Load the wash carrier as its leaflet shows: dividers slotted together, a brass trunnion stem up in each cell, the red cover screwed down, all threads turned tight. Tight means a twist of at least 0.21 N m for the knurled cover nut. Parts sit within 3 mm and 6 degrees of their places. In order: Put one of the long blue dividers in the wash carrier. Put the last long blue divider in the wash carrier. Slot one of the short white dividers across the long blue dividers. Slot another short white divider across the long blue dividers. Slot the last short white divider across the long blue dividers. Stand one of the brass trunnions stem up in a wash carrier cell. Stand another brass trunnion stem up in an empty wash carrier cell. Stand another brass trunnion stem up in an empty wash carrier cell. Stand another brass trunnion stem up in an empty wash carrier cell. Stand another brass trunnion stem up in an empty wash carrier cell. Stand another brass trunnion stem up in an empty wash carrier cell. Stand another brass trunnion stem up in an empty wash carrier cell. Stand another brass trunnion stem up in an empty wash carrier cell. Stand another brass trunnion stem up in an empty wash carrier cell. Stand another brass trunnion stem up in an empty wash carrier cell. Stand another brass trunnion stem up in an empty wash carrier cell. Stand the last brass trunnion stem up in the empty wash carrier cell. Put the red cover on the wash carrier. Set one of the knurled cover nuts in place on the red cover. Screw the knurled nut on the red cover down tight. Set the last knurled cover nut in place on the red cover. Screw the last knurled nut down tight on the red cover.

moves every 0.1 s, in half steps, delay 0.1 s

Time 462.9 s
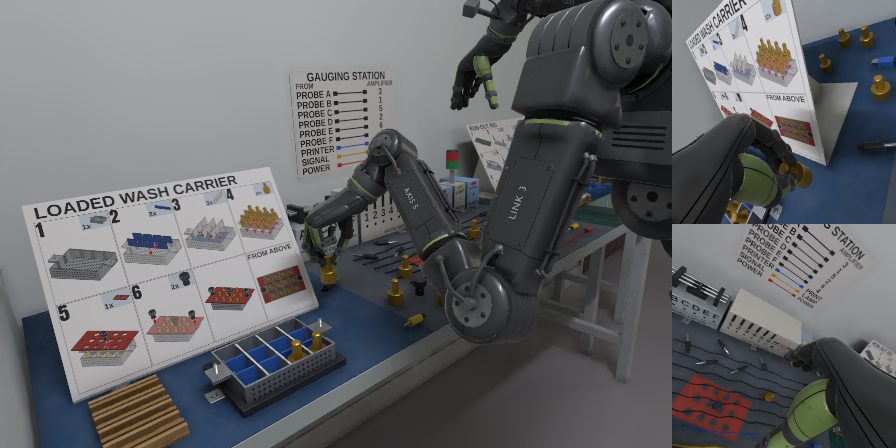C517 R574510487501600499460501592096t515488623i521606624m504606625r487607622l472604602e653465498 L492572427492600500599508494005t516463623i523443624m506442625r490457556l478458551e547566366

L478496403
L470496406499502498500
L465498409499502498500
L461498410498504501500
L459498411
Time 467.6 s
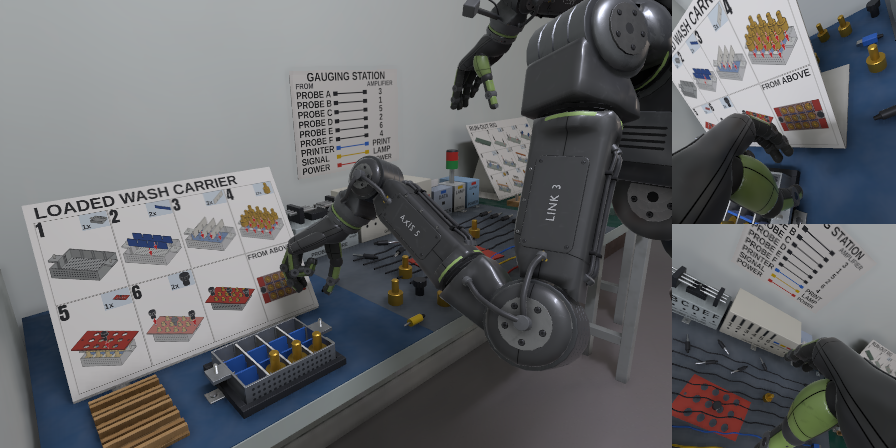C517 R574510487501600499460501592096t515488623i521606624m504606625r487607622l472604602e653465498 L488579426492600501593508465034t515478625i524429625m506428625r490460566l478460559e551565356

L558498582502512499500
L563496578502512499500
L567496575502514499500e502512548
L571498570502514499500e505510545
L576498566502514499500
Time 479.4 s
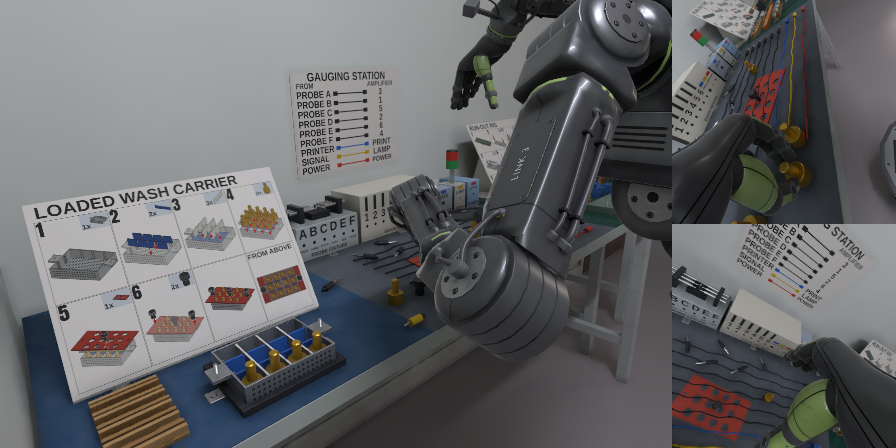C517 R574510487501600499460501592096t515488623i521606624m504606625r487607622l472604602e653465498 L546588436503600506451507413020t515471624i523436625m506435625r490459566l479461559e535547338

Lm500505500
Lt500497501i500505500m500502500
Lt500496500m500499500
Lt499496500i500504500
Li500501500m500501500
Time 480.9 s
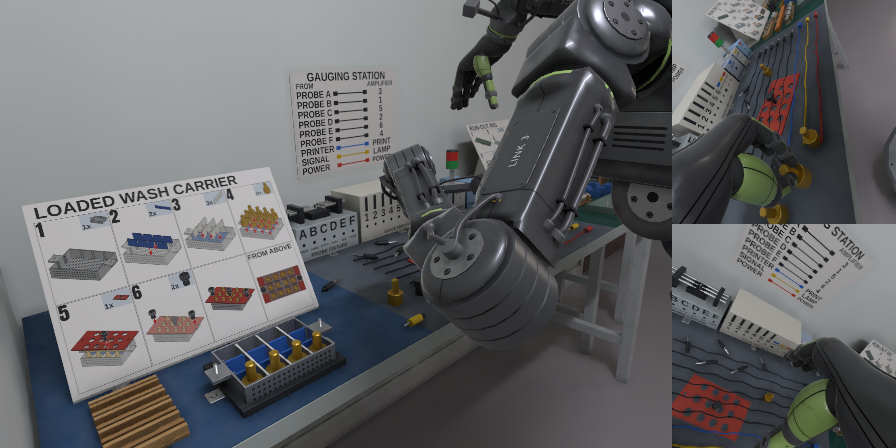C517 R574510487501600499460501592096t515488623i521606624m504606625r487607622l472604602e653465498 L539574432503600507457507410005t515463624i523445625m506441625r490459559l479460553e532541334

L413484453500486500500t501485495m500509497l500499498e520482466
L412494452500486500500t501486495i499506498m500509496
L411498450500486500500r499499499l500499499
L411498450498486501500
L412498452498486501500
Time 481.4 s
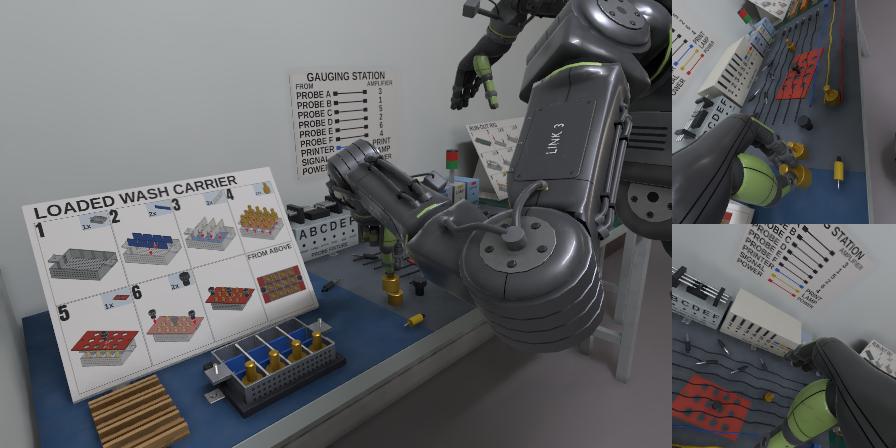C517 R574510487501600499460501592096t515488623i521606624m504606625r487607622l472604602e654465498 L514572418503600508470508405004t515462624i524446625m506441625r490458557l478459551e538537327

L411498450498486501500t501487495i499504498r500499499
L411498450500486503500
L412498452500486503500
L417502456500486500500
L428508460500488500500
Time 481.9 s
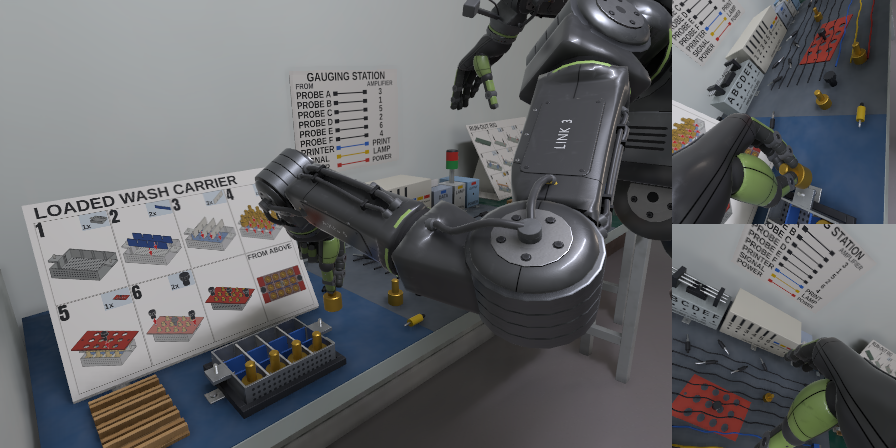C517 R574510487501600499460501592096t515488623i521606624m504606625r487607622l472604602e654465498 L489572405502600508483508402004t515462623i524446624m506441625r490457556l478459551e536536327

L450518471498490501500
L473524482
L490516492
L499502498500498503500
hold
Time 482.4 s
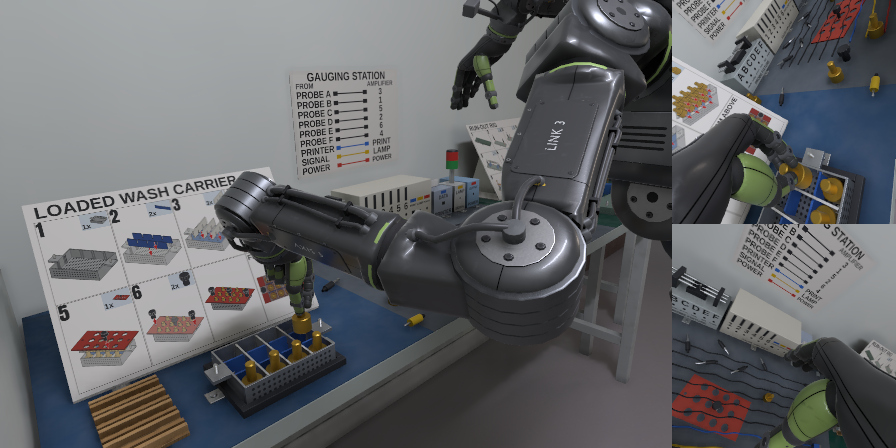C517 R574510487501600499460501592096t515488623i521606624m504606625r487607622l472604602e654465498 L481577400501600508488508401004t515462623i524446624m506441625r490457556l478459551e535537328

hold
hold
hold
L504502499501500502500t500486495m500510495
L507506500502500506500
L507512500
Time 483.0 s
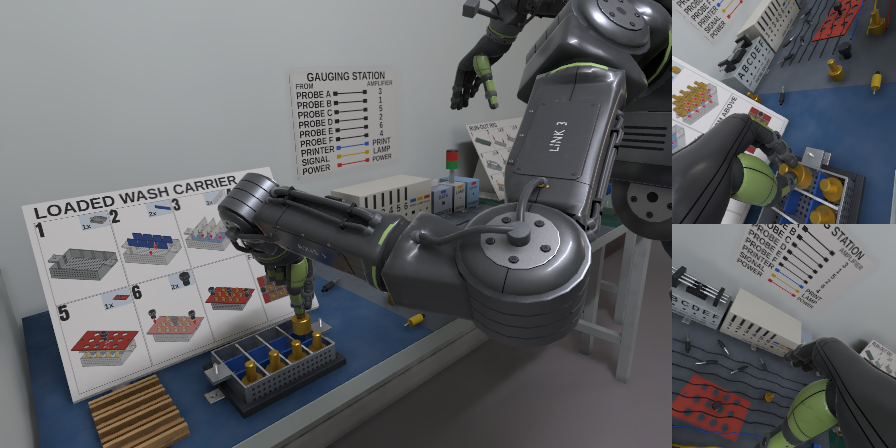C517 R574510487501600499460501592096t515488623i521606624m504606625r487607622l472604602e654465498 L482578401499600508488508401004t515462623i524446624m507441625r490457556l478459551e536537328

L504518499
L502524499
L502526499
L502526499
L502522499
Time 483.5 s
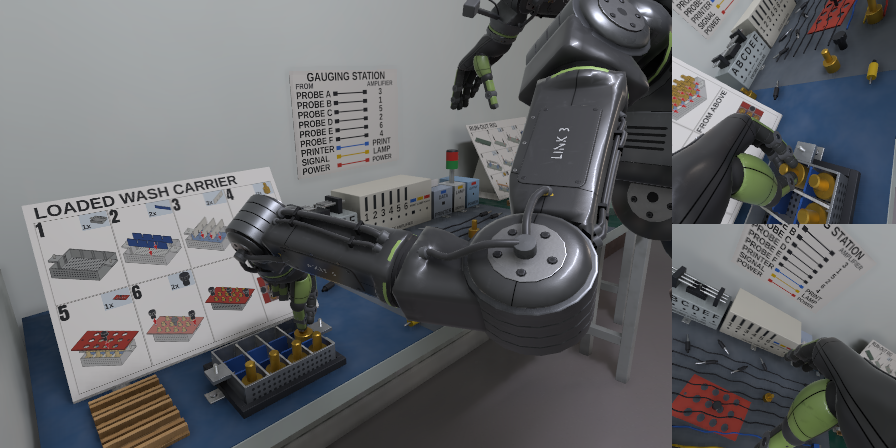C517 R574510487501600499460501592096t515488623i521606624m504606625r487607622l472604602e654465498 L482585400498600508488508401004t515462623i524446624m507441625r490457556l478459551e537539329

L504512499
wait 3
L502500499t500493498i499502500m499506498
Lt501500500i500500501m500501500
L502498499t500502500i500498500m500498500
L502496499t500504500i500496500m501496500
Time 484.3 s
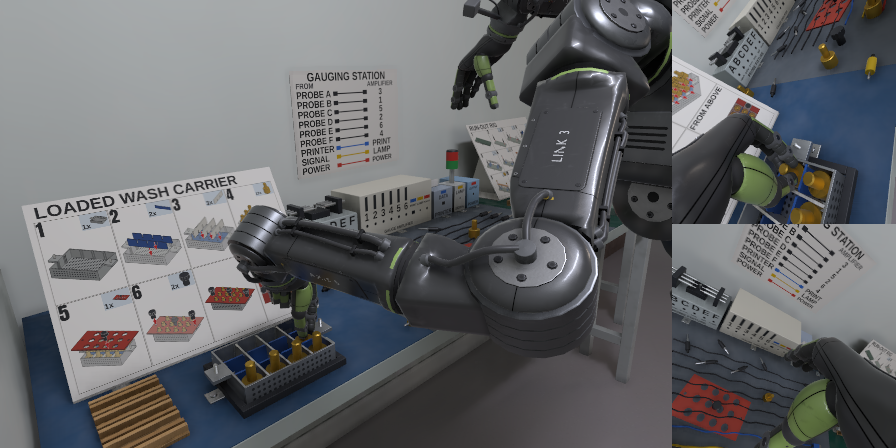C517 R574510487501600499460501592096t515488623i521606624m504606625r487607622l472604602e654465498 L482587401498600508488508401006t515463624i524446625m506440626r490457556l478459551e538540330

L503480500500502500500t500511500i500487499m500490499r500501502l500501502
L508460504500504500500t500514500i501482500m500487499r500503503l500501504
L532458517500512500500t500510501i500486501m499492500r500502506l500501503e493484490
L557468533500518500500i500494501l501501505e495488493
L576480545500522500500m500501500r500500503l501501504
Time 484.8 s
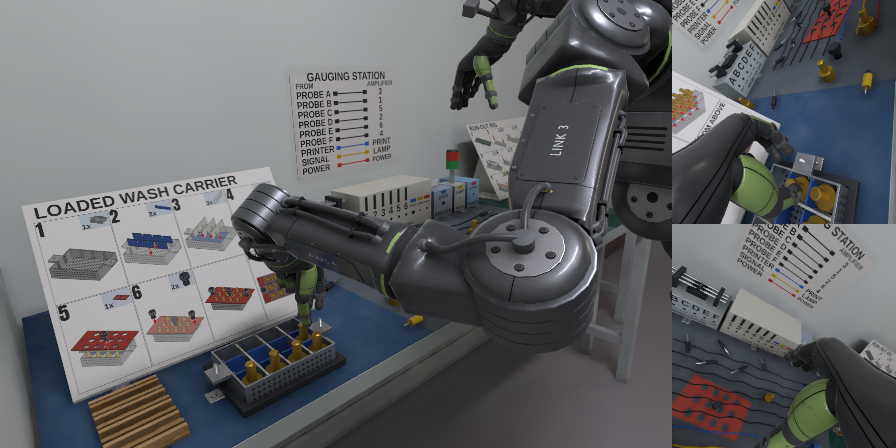C517 R574510487501600499460501592096t515488623i521606624m504606625r487607622l472604602e654465498 L486581403498600508482508402034t515477624i524428625m506427625r490460561l478460555e537538328

L586490549500524497500m500501500r500500502l501501504
L587496551500526497500r500500502l500500502
L586498552500526500500r500500502
L587498551500524500500r500500502l500500501
L587496551500524497500r500500502
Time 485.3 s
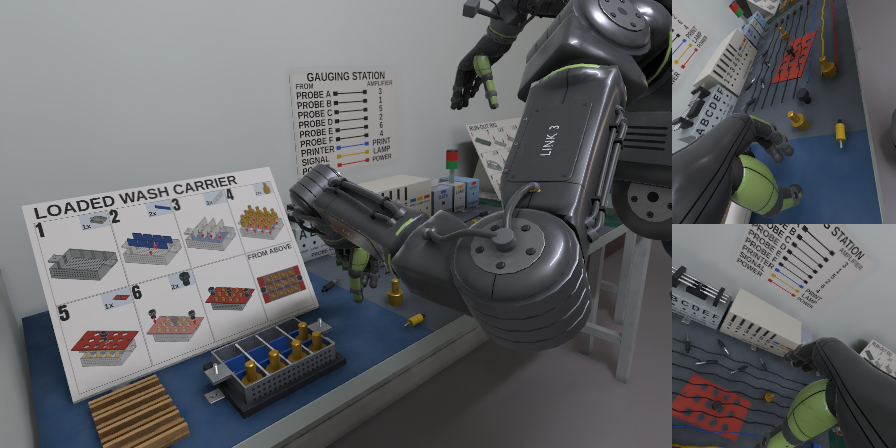C517 R574510487501600499460501592096t515488623i521606624m504606625r487607622l472604602e654465498 L512579419501600507457507410034t515477625i524429625m506428625r490460565l478461559e535539330

L587496551500526497500
L587498551502526499500
L587498551500524500500
L587496551500524500500
L587496551502526499500
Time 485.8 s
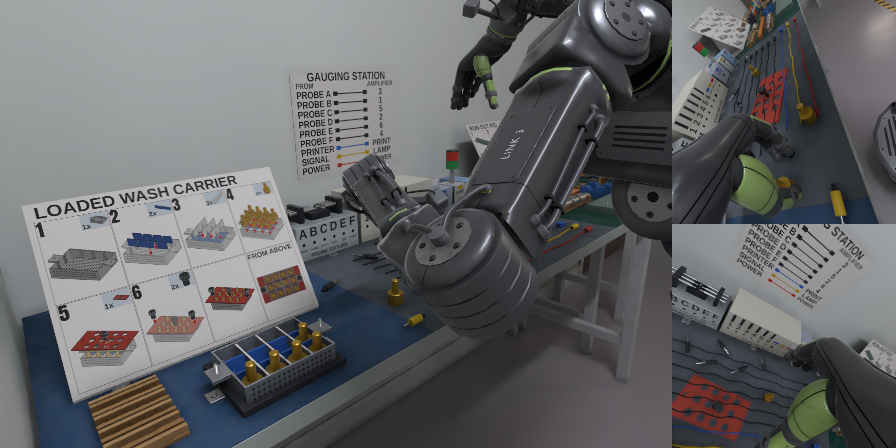C517 R574510487501600499460501592096t515488623i521606624m504606625r487607622l472604602e653465498 L535579433503600506437506423034t515477625i524429625m506428625r490460566l478461560e526541340

L585496551502524499500
L582496547502522499500
L574498543500520497500
L557506533499516498500
L537510521500512500500
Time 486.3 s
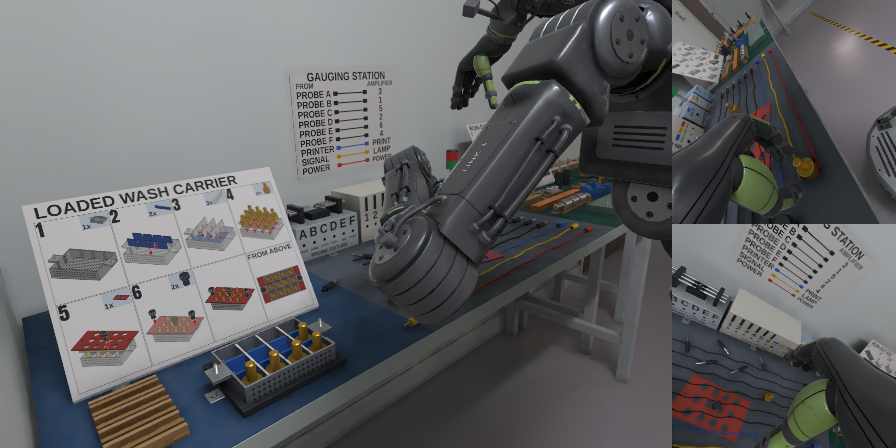C517 R574510487501600499460501592096t515488623i521606624m504606625r487607622l472604602e653465498 L555580446505600504423506437034t515477625i524429625m506428625r490460566l478461560e522548358

L520506511
hold
hold
hold
L499504496t500495500i500505500m500505500
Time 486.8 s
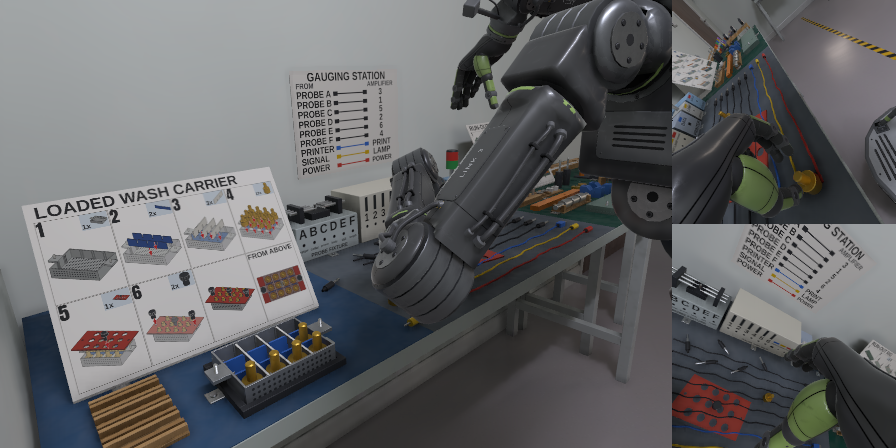C517 R574510487501600499460501592096t515488623i521606624m504606625r487607622l472604602e653465498 L557581447505600504421507439034t515477625i524429625m506428625r490460566l478461560e522550361

L497510492502498499500
L497516492i500505500m500505500
L501520494t501492498i499503499m500503499r500500499l500500499
L503524498t500499500i500501500m500501500r500500501l501500500e513510498
L503526500t500501500r500500501
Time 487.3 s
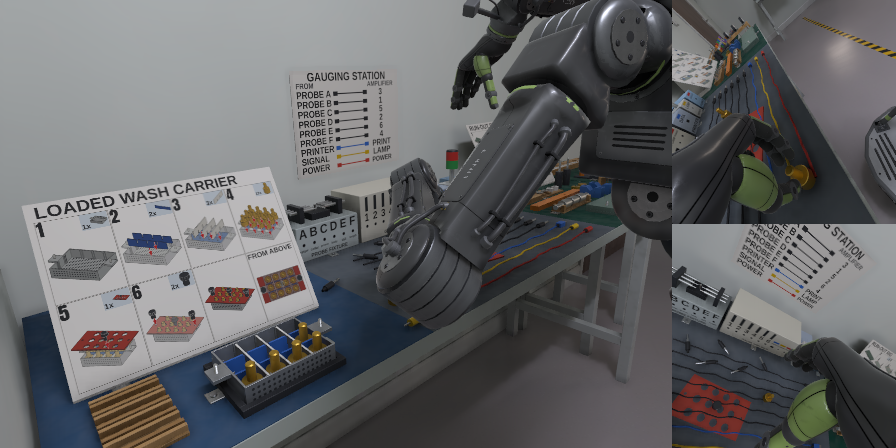C517 R574510487501600499460501592096t515488623i521606624m504606625r487607622l472604602e653465498 L556586446506600505422507438020t516469624i524435625m506434625r490460566l478461559e524550358

L503516500r500500501
hold
hold
Lt500495500i500505500m500505500
hold
Lt500495500i500505500m500505500
